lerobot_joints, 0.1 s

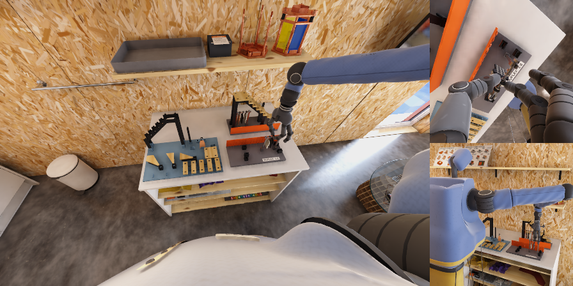R joints 105 59 -126 106 -68 4 -72, 669 -457 164, -7 1 -100, -89 -46 6, 32, tips 0 -13 174, 15 66 178, -15 17 177. Torso joints 793. Head -9 52. Camera 131 -20 841, 61 -9 -79, -15 -99 0
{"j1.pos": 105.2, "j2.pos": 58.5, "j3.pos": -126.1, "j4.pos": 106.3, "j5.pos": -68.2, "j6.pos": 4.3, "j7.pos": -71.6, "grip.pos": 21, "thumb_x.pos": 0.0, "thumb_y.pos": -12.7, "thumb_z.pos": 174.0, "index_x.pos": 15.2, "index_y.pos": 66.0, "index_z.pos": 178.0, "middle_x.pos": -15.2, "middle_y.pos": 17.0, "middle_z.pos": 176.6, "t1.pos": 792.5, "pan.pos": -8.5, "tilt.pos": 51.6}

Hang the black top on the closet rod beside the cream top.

{"j1.pos": 104.9, "j2.pos": 58.6, "j3.pos": -125.9, "j4.pos": 106.3, "j5.pos": -68.1, "j6.pos": 4.2, "j7.pos": -70.3, "grip.pos": 11, "thumb_x.pos": 0.0, "thumb_y.pos": -9.4, "thumb_z.pos": 172.7, "index_x.pos": 15.2, "index_y.pos": 65.6, "index_z.pos": 178.3, "middle_x.pos": -15.2, "middle_y.pos": 9.3, "middle_z.pos": 173.4, "t1.pos": 792.6, "pan.pos": -8.5, "tilt.pos": 51.5}
